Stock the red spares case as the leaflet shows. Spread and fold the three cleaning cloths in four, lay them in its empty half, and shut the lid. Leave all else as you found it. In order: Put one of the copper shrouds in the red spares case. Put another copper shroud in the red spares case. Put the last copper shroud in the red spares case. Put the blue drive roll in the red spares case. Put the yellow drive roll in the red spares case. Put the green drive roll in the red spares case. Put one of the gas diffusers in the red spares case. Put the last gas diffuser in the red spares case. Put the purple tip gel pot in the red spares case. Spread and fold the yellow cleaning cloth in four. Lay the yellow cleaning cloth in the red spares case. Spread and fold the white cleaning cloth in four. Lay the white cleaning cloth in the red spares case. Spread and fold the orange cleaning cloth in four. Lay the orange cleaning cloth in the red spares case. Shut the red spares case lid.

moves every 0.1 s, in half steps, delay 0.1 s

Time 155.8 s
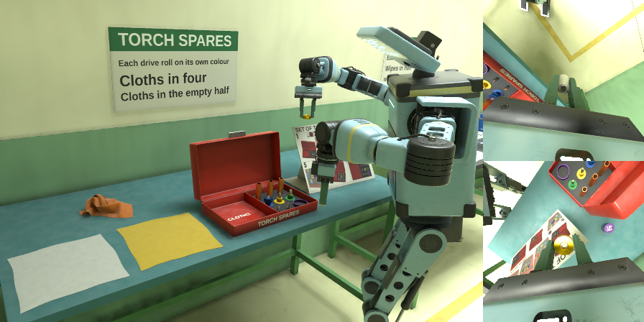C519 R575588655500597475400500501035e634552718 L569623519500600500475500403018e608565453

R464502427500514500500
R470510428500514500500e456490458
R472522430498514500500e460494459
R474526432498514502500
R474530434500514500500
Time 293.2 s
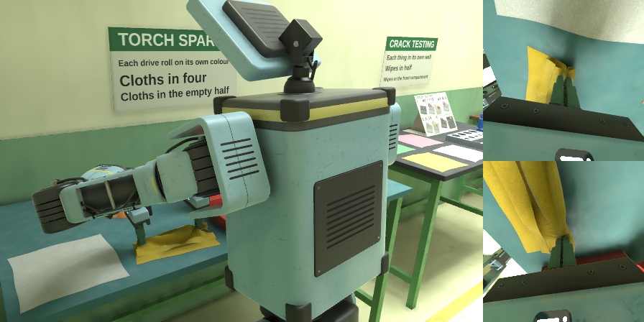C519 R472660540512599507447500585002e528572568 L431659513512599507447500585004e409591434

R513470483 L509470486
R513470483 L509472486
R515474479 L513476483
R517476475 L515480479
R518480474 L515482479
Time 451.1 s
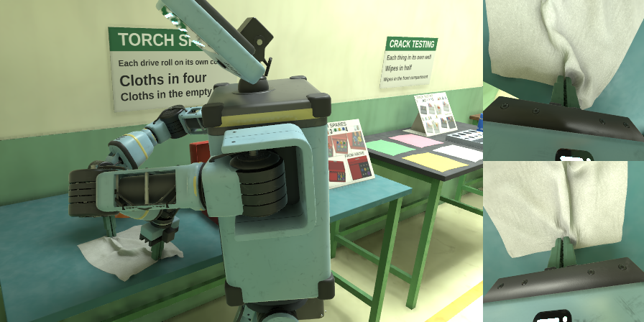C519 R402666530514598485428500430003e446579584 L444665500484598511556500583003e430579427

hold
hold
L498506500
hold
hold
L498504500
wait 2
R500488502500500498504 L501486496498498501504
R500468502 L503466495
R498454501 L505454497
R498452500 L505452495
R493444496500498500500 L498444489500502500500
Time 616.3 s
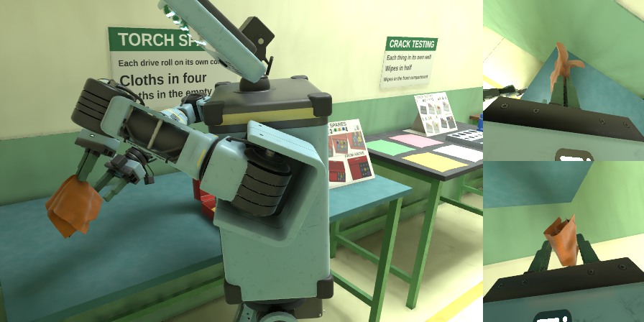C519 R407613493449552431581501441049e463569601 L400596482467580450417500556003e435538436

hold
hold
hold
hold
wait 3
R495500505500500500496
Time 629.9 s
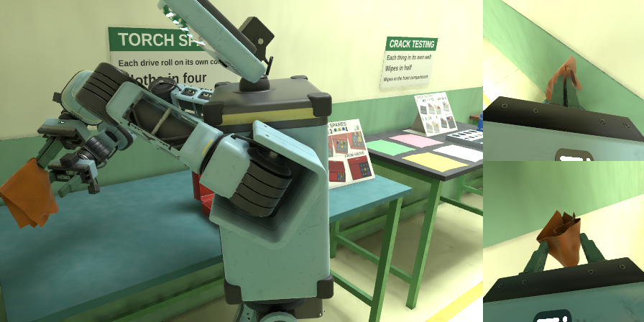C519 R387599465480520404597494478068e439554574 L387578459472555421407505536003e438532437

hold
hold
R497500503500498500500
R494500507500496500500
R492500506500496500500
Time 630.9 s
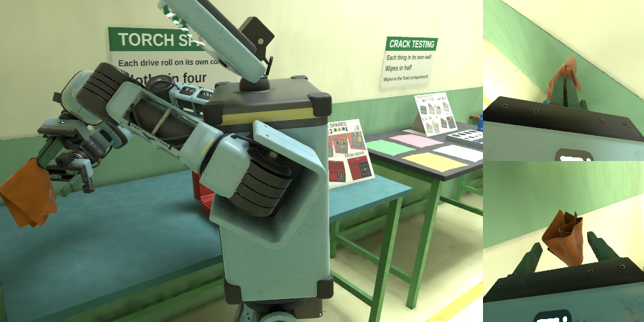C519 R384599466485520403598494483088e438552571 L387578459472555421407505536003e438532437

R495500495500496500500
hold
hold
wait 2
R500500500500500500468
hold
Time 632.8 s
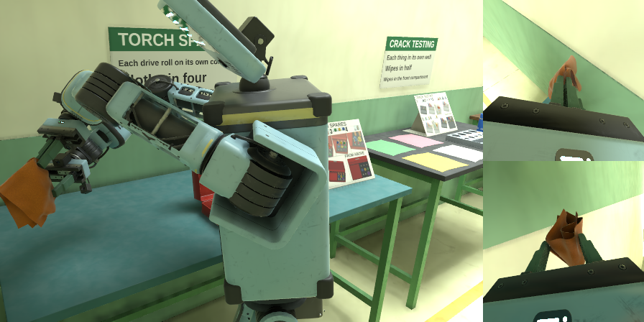C519 R383599465486520403599494484056e437552569 L387578459472555421407505536003e438532437

hold
hold
R503502497500500500496
R504504491500502500500
R507504489500504500496
R507502489500504500500
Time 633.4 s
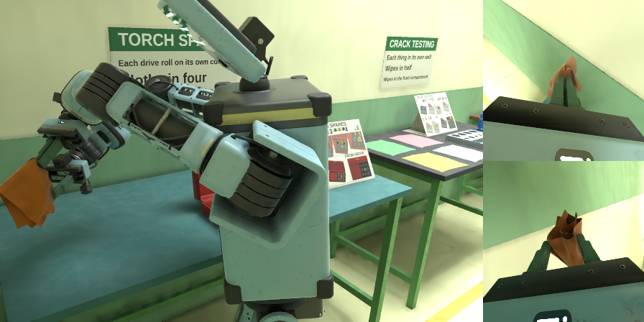C519 R384600465485520403599494484052e437553569 L387578459472555421407505536003e438532437

R502500490500504500496
R500500490
R501500488500502500496
R501500488500504500500
R501502488500504500496
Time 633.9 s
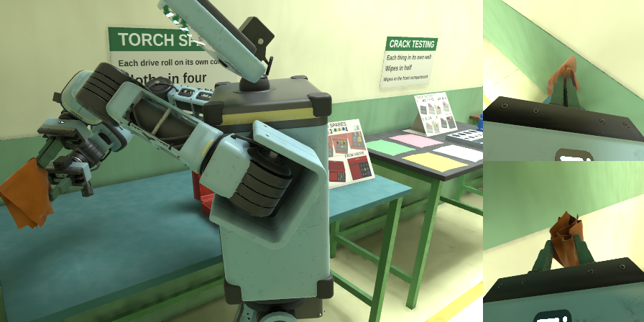C519 R385600462482520404598494481040e437554569 L387578459472555421407505536003e438532437

R500502490
R501500488500502500497
R500500490500504500500
hold
R500500498
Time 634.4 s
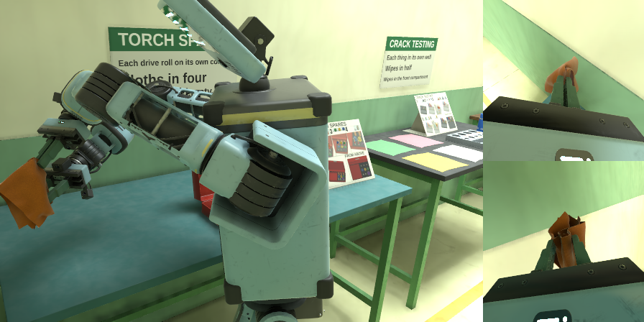C519 R385600458479520404597494478033e436556568 L387578459472555421407505536003e438532437

hold
hold
hold
hold
hold
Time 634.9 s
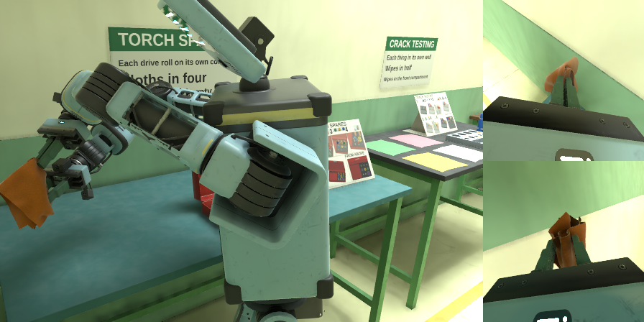C519 R385600458479520404597494478033e436557568 L387578459472555421407505536003e438532437

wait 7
R500500500500500500490
R500500500500500500490
R500500500500500500490
R500500500500500500490
R500500500500500500490
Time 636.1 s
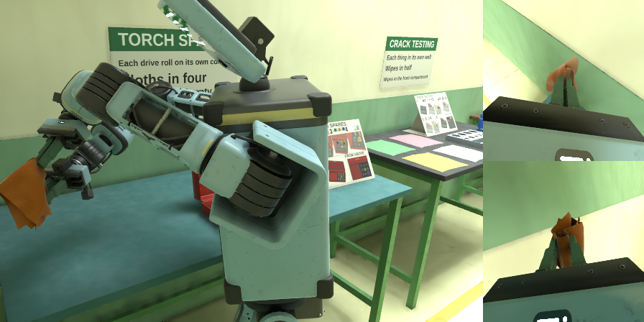C519 R385600458479520404597494478023e436557568 L387578459472555421407505536003e438532437

R500500500500500500493
R500500500500500500493
R500500500500500500495
R500500500500500500495
hold
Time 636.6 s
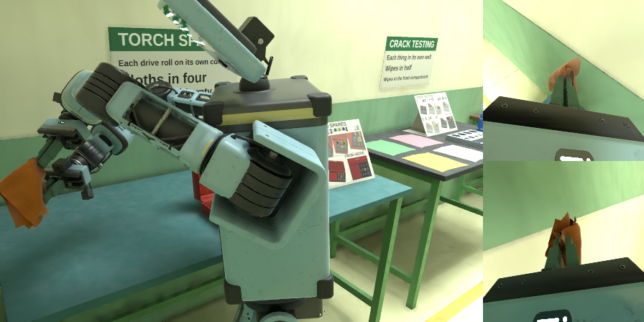C519 R385600458479520404597495478008e436557568 L387578459472555421407505536003e438532437

hold
hold
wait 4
R504500507505508503500 L500500500505502505500
R508502516511518507500 L500500502508504508500e505478487
R518504529513524505500 L504504507511506505500
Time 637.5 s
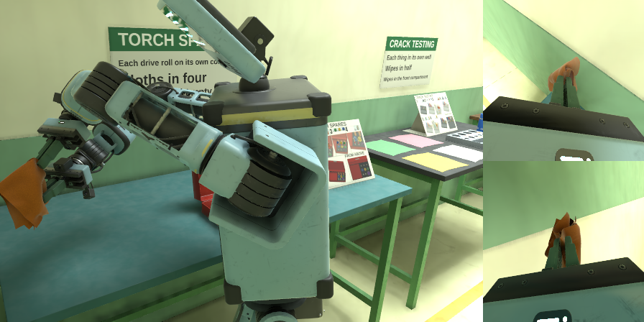C519 R385600459475522406596497473008e437557570 L386579459470556423407502537003e438531436

R526508539515526499500 L510510517513508499500e507482496
R531514551515524495500 L516518528514508495500
R534522557516518493500 L521526540516510493500
R535532560517514490500 L526536545517512490500
R535526560517514490500 L527530543517512490500
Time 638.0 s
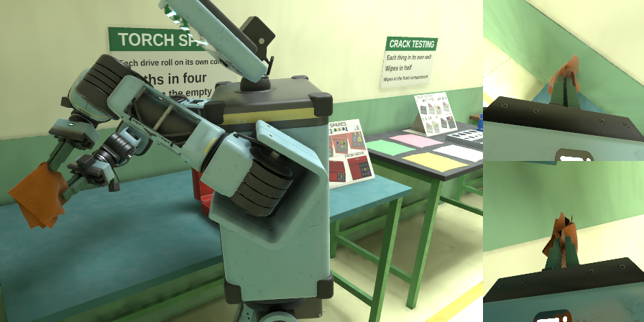C519 R393604472457536417589500454008e446569585 L391584466466566433411500545003e439528435

R534528557519514490500 L523534540519510488500
R534532555519514488500 L521540540524510487500
R535532553522514485500 L521540540524510487500
R531528551522512485500 L520538536524508487500
R524520537522508485500 L513532524524506485500
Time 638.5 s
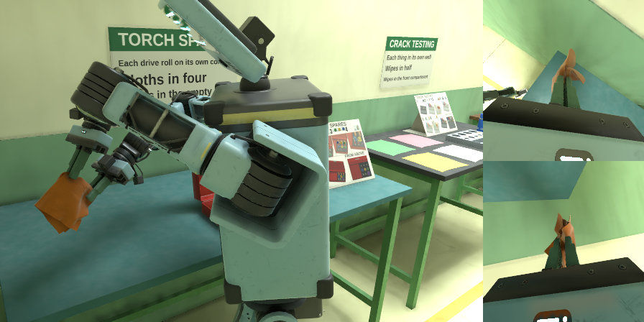C519 R403612487453555431582500443008e455567595 L397593477469581451416500553003e437531434

R517512523520504486500 L505524512522504485500
R511508515520502484500e488456489 L501520504520502486500
R511508515520502484500 L500518502520500486500
R511506515520502486500 L501518502522500487500
R511506515520500486500 L503518505522502487500
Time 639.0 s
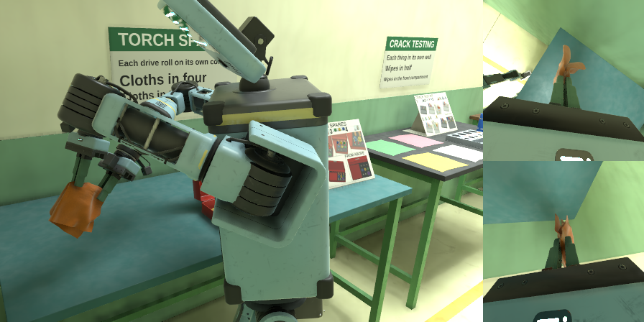C519 R407615493459573445580500440008e454558595 L398600480480593469417500555003e434535426

R507504512520500484500 L501520502522502487500
R506502510522500485500 L498520500522500487500
R504500507522500485500 L497518497522500487500e486532462
R504502507520500484500 L499518498522500485500e486534462
R504502507520500484500 L499518498520500484500
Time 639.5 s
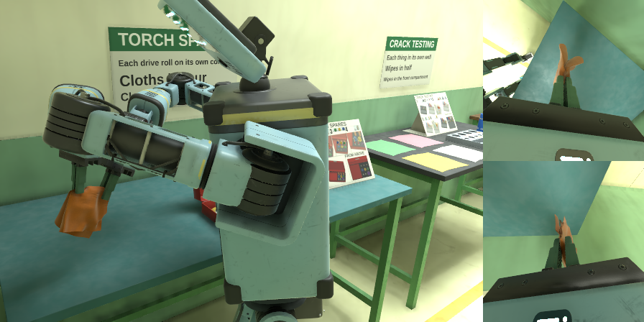C519 R409616496471587461580500440008e450550589 L399605481492599489417499556003e430541416

R503500507522502485500 L498518500520500484500
R503496505522500485500 L499514498522500487500
R503496503520500484500 L500514498522500487500
R502496500520500484500 L499514496520500486500
R502494500520500486500 L499514498520500486500
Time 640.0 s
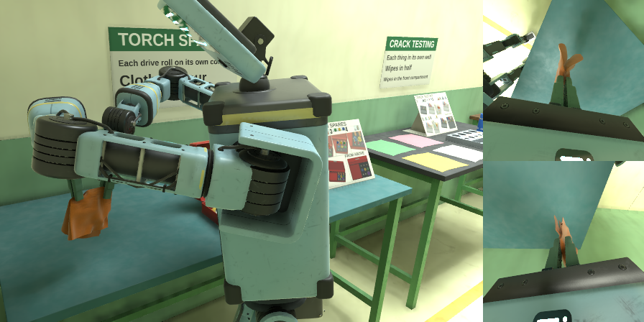C519 R410615498484596479580500440008e445545581 L399609480506599509417500556003e428549407

R501494502520500486500 L499516498522500487500
R501494502518500486500e484480461 L499512498519500488500
R500496500511500490500 L499508498512500493500
R500498500505500497500
hold
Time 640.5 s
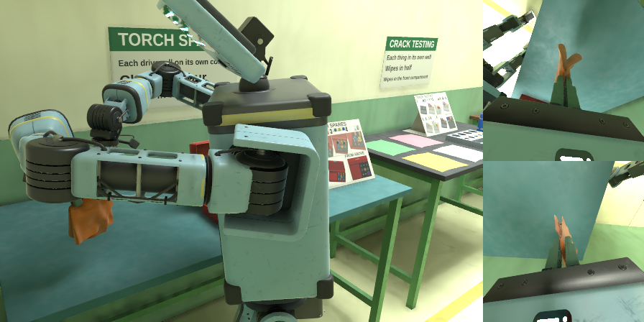C519 R410614498495600492580499440008e441540571 L398612480515596523417500556003e427556400

hold
hold
hold
hold
hold
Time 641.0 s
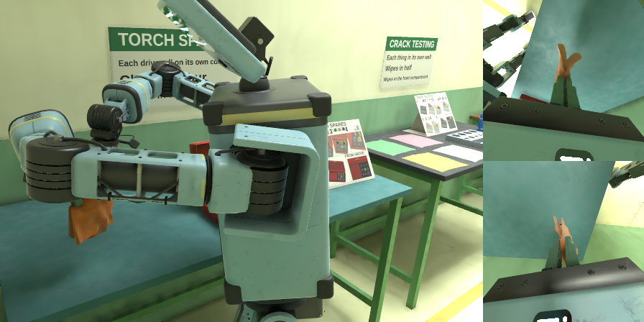C519 R410614498495600493580500440008e441540571 L398612480515596524417500556003e427556400

hold
hold
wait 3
B498499498
B492495495
B483490490
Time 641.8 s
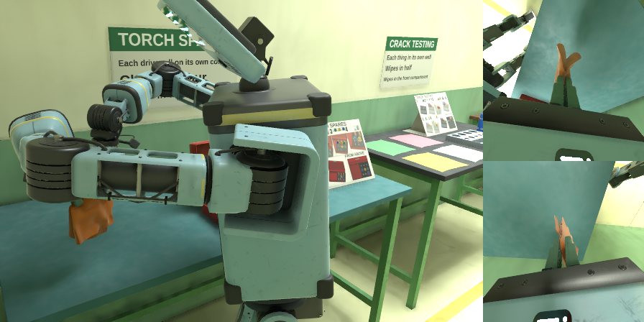C519 R410614498495600493580500440008e441540571 L398612480515596523417500556003e428556400

B474485485
B466481480
B459477476
B453474473
R502500500 B448472470
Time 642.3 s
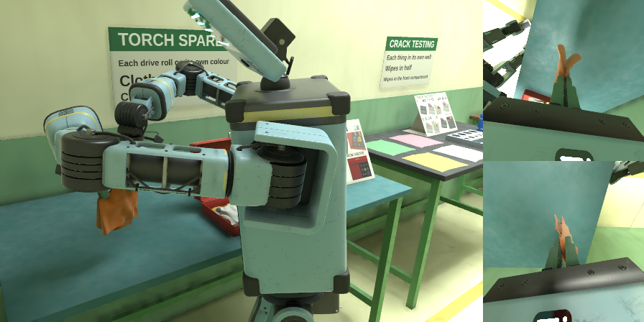C519 R424614510495600493577499436008e462540584 L412612493517596523420500560003e438556414

B444470468
B441468466
B439467465
B439468464
B441468465
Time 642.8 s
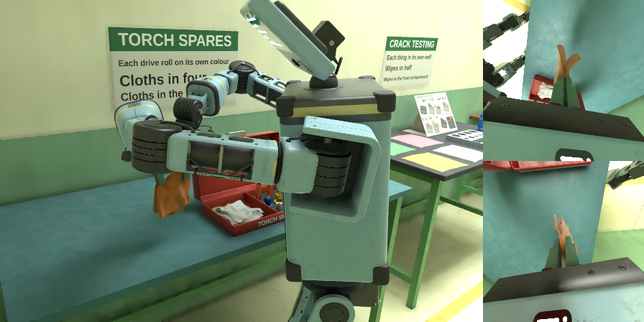C519 R460614535494600494569499427008e508540604 L445612519519596520428500569003e463556438

B443469467
B447471469
B451474471
B457477475
B464480479
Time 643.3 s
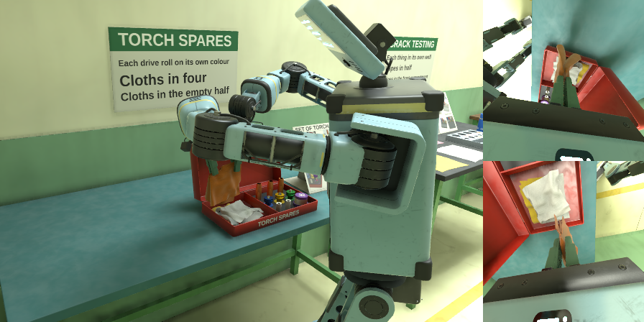C519 R504614558493600494558500419008e555540618 L487612545521596518438500578003e490556459

B472484483
B479488488
B488493493
hold
hold
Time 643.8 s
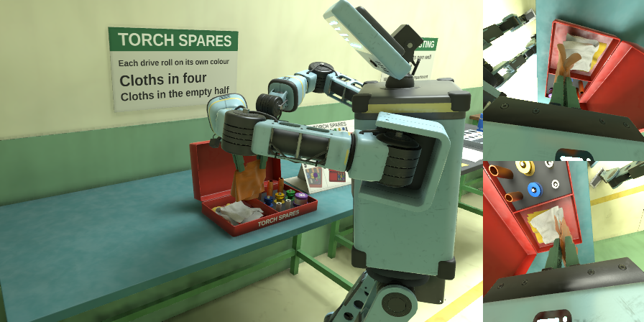C519 R524614566493600495554500416008e578540623 L506611553522596516442500582003e504556468

hold
hold
hold
hold
hold
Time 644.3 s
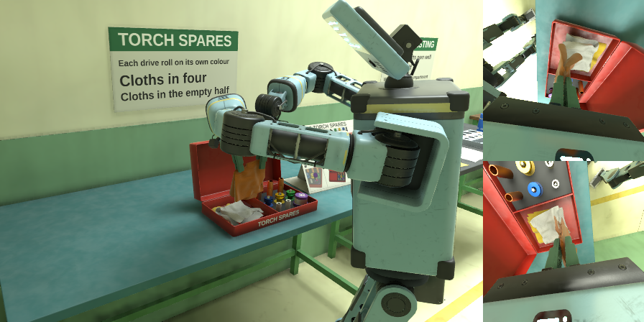C519 R523614565493600495554500416008e577540623 L505612553523596516442500582003e504556468

hold
hold
hold
hold
hold
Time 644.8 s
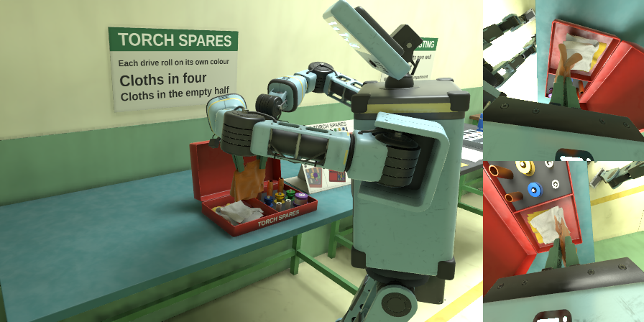C519 R523614565493600495554500416008e577540623 L505612553523596516442500582003e504556468

hold
hold
R515512478503500504500 L515510478503500504500
R532526453505500507500 L530522456505500507500
R539530442507500507500 L537528445505500507500
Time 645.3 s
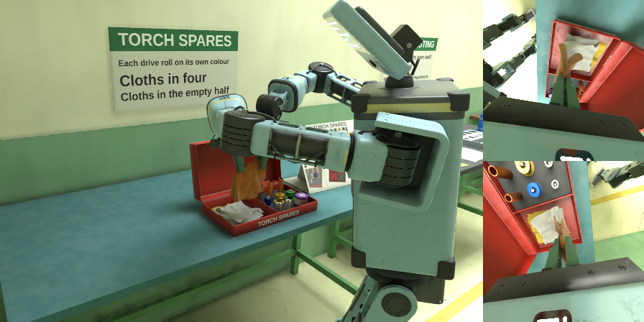C519 R523614565493600495553500415008e577540622 L506612553522596517442499582003e503556466

R537530443507500505500 L537528445505502505500
R532536455502500502500 L530534455500502502500
R525544464496500499500 L525540464496500499500
R522546469494500497500 L522542471493500495500
R520544471494500497500e482522486 L521540473495500495500
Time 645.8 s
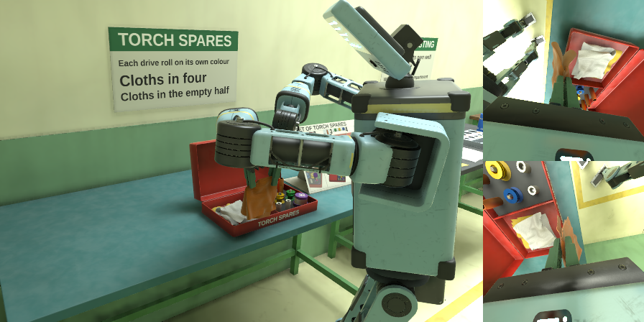C519 R533625551488599499553505416008e570542616 L516621538518597519443495582003e501559452

R514540482493500495500 L514536482495500497500
R505538493493500495500 L505536491494500497500
R500538500494500497500 L500536500493500495500
R497534505494500497500 L499532504494502497500
R492522513495502497500 L491520511495502497500
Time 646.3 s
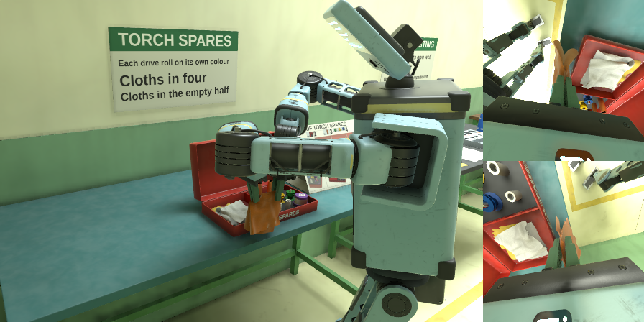C519 R536636546492599493553498415008e567549615 L518631534522596514442502582003e501564452

R485508520495502497500 L485508520495502497500
R481502525 L483504526
R481502527498502498500 L483504526496500499500
R481504527495502497500 L481502527496502499500
R481504527 L481502527498502498500
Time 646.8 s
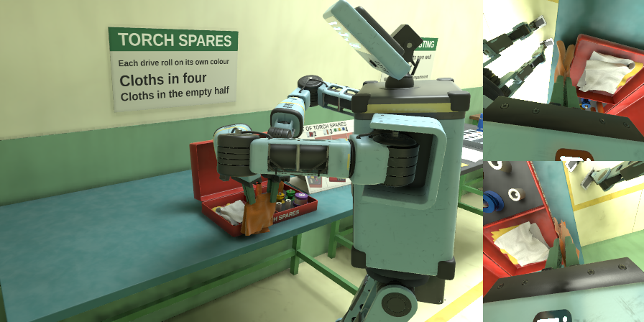C519 R532639552495599489552494415008e570553619 L515635540525596509444507582003e502567459

R483504525498502498500 L481506525498502498500
R485506522500504500500 L483508524
R485506522 L483508525500504500500
R485506522500502500500 L483508523
R485506522500504500500 L485508522500504500500
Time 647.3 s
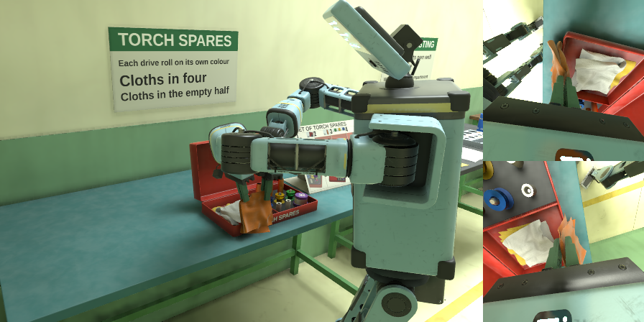C519 R528640558496599488550491414008e572555622 L510636547526596507446509583003e504569468

R485506520 L487508522
R492504513500502500500 L490506514
hold
hold
R500500498
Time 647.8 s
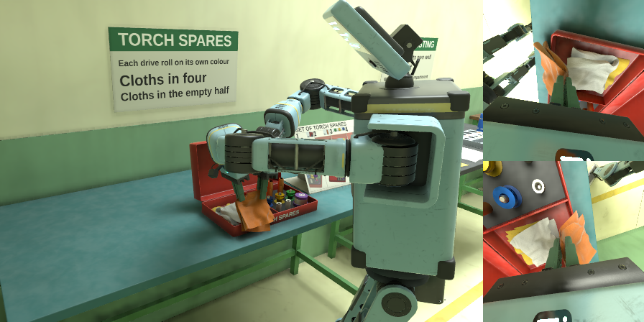C519 R525642562496599487548491413008e573556623 L507638551526596507447509584003e505570473

hold
hold
R493504511502502502500e500494500 L494504513502502500500
R487508522505502503500e502496502 L487508524502502502500
R484508528505502503500e503500504 L486512528502502502500
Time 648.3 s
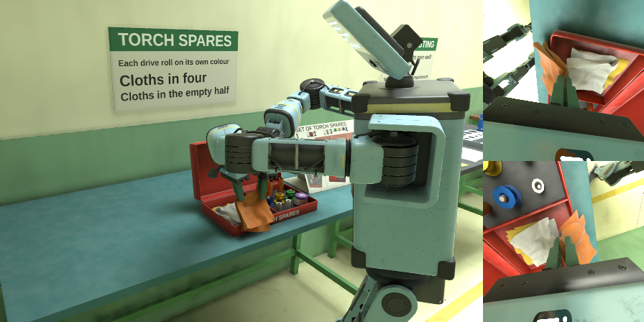C519 R525642562496599488548491413008e573556623 L507638551526596507447508584003e506570474

R484508528505502503500e505502503 L484512528505504503500
R483510526505504503500e502502502 L483514526506504503500
R483510525505504503500 L483512526507504505500
R487512522505504503500 L485516524505504503500
R485512522506506503500 L483514525505504503500
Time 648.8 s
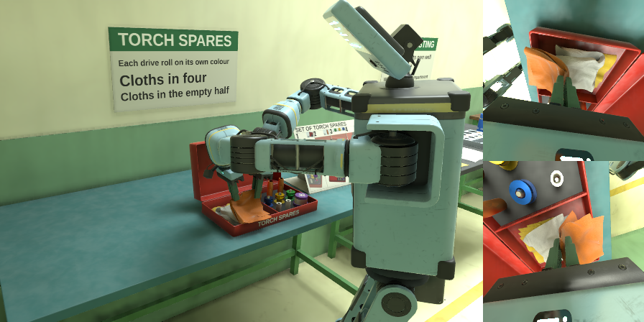C519 R520645570492599493546497411008e574556623 L502641559524596511450503586003e509573481

R485512522506504503500 L483514524506504503500
R487514520506502503500 L485518522507504505500
R485514520506502503500 L485518520507502505500
R485514520506502503500 L485518520506502503500
R488516518509504505500 L486516518508502503500
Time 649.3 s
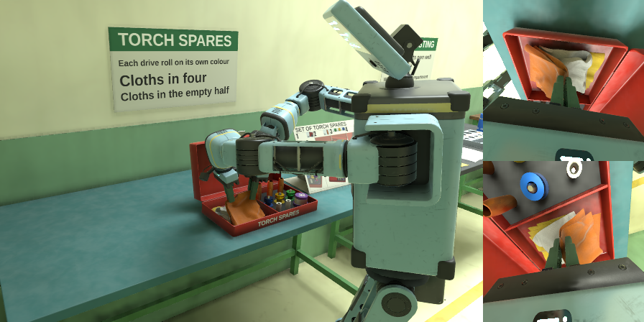C519 R516648576489599499543503410008e573558623 L498646566521597515453497588003e513577487

R490516515509504507500 L488516518509502507500
R490514514509502507500 L488516516511502507500
R492514513511502505500 L490516514511502507500
R493516511511502505500 L491516511511502507500
R493514507511500507500 L493514509511502507500
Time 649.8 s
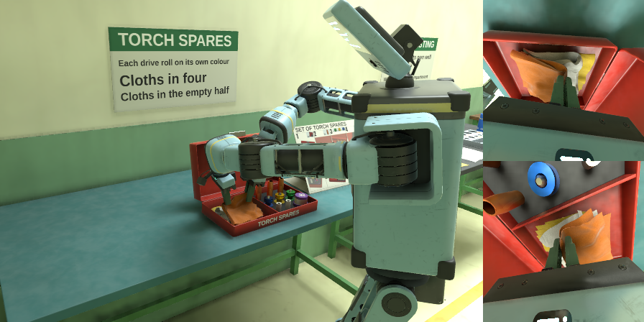C519 R513652580484599507540513409008e571559621 L494650570517596523455487588003e514580489

R497508505 L497508505508500503500
R500502500504500501500
hold
R500500500500500500500
hold
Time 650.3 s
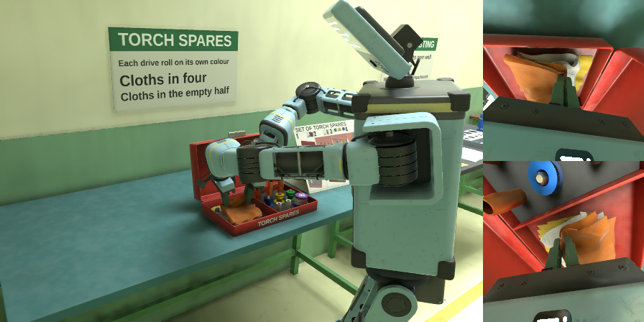C519 R513654581482597513540519410008e569559619 L493652571515595529455481587003e514581487

R498500502500500500527 L500500500500500500521
R498498502 L498500502
R497498506 L497498505
R491498511 L495498509
R488496516502500502500 L493496511502500502500
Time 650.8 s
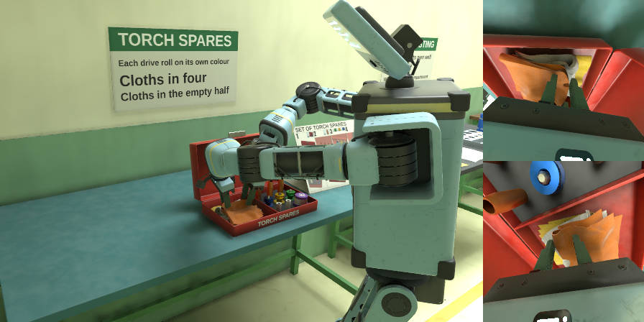C519 R512654582482597513540519410035e570559620 L493652572515595529455481587024e514581487

R488492518506500503500 L494494513505500505500
R487486520507500505500 L489488512507500505500
R485478520507500505500 L489478512506500503500
R487468520505500503500 L491468511505500503500
R495452509 L499454504
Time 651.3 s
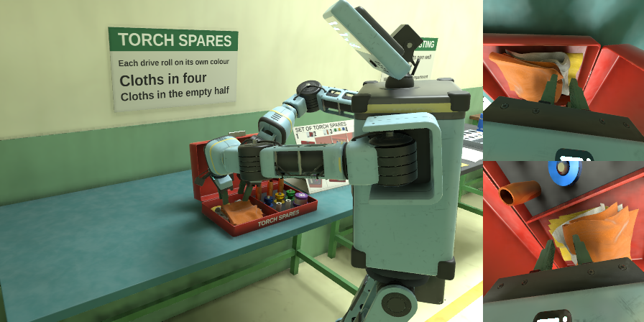C519 R509651587479596517539525411035e570558620 L491649575512594533456476586024e514580488

R505438493e511458505 L503440495
R520428471498500498500e510450503 L515428478498500498500
R532422455495500495500e512450502 L525422462495500495500
R541422444493500495500e514454500 L532420451493500495500
R539424444493500495500e514456496 L536422451493500495500
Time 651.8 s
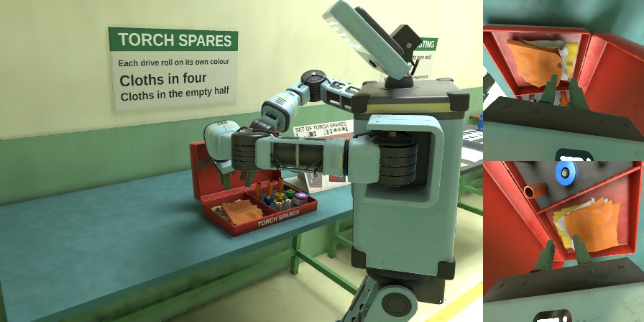C519 R512634583479597516539523411035e573547621 L494633571512594532456477587024e508570481

R526454466e508472497 L524452468
R511488488497500496500 L509486489
L500502500
hold
hold
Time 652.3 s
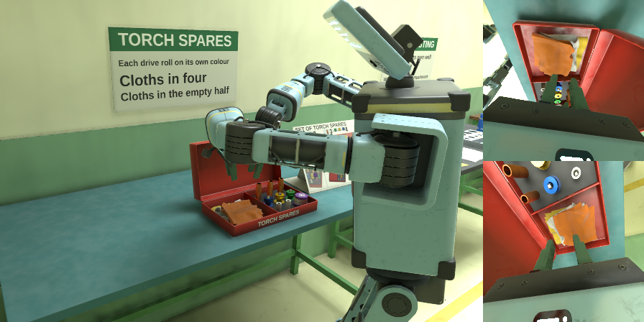C519 R517624575482598513540519410035e575541621 L498622564515595529455480587024e505563473

hold
R500500498
L500502500
hold
hold
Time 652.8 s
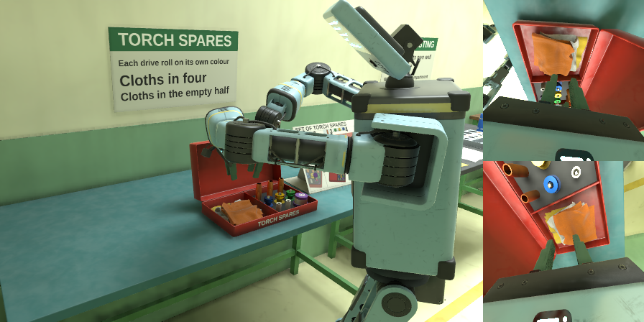C519 R517624575482598513540519410035e575541621 L498622564515595529455481587024e505563473

hold
R504512485495498497464 L492494471494496501500
R510524472493496491500 L484488444490490503500
R512530466492496489500 L481486432488488504500
R512530466492496489500 L483488432488488504500
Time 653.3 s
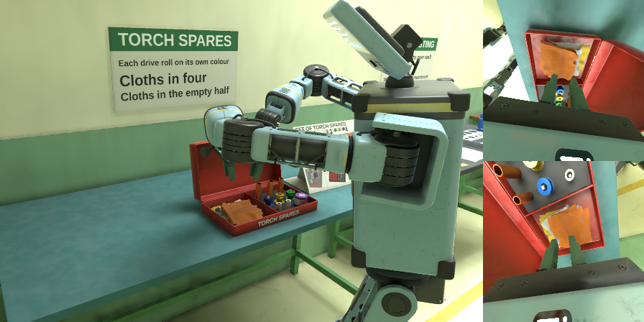C519 R518627571486599509542514410014e573543620 L496620557512596525452484586024e504561469

R512530468490496489500 L483486432488488504500
R512528470490496489500 L481488434488488504500
R511530474491498491500 L479492436488488504500
R509532479493498491500 L479498436488488502500
R507532481495496491500 L477498438488488504500e499482462
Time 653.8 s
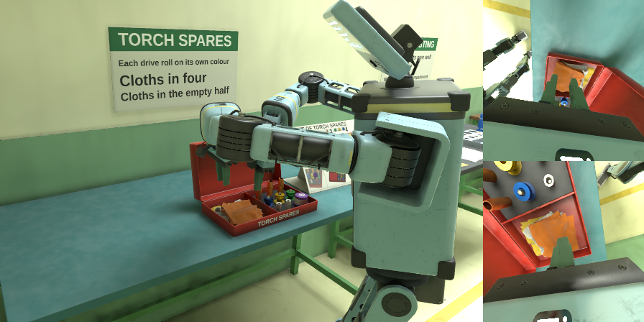C519 R521635563495600501546503411000e569549618 L491618539506599516443491581024e502556456

R508532483495496493500 L477500438488488504500e499482464
R508532485493498493500 L477498438488488504500e501486464
R508532487493498493500 L479502438488488504500e501490464
R506530487495498495500 L480504440490490503500
R505530489 L482510442490492501500
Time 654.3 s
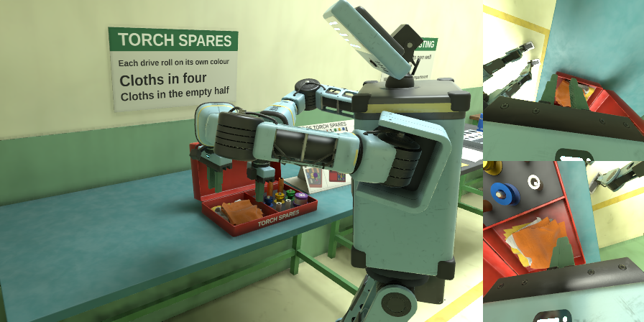C519 R523644559503600495548494412000e567556616 L485618522502600506434497575024e502552445

R501526494 L481510446490492501500
R502524498 L483510450492492503500
R502516500 L490508469
L496502488498498500500
hold
